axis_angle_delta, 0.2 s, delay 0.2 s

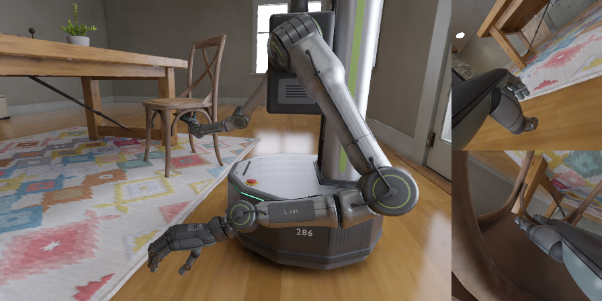R 724 -706 443, 18 -38 91, 71 -58 -39, 58, tips 81 105 104, 41 174 111, 7 187 116, -28 176 111, -59 147 98. L 358 471 130, 41 11 -90, -87 -23 -43, 55, tips 18 -19 148, 25 -92 149, 5 -92 149, -15 -93 145, -33 -95 130. Camera 74 1044 613, 21 -94 -26, -98 -22 0

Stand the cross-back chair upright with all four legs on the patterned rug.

right position: -4.2 4.7 -2.7; rotation: 0.86 0.52 -0.01 10.8; thumb: 0.0 0.0 0.0; index: 0.0 0.0 0.0; middle: 0.0 0.0 0.0; ring: 0.0 0.0 0.0; little: 0.0 0.0 0.0
left position: 0.0 0.0 0.1; rotation: 0.24 -0.97 -0.09 0.1; gripper: 5.5; thumb: 0.0 0.0 0.0; index: 0.0 0.0 0.0; middle: 0.0 0.1 -0.1; ring: 0.0 0.0 0.0
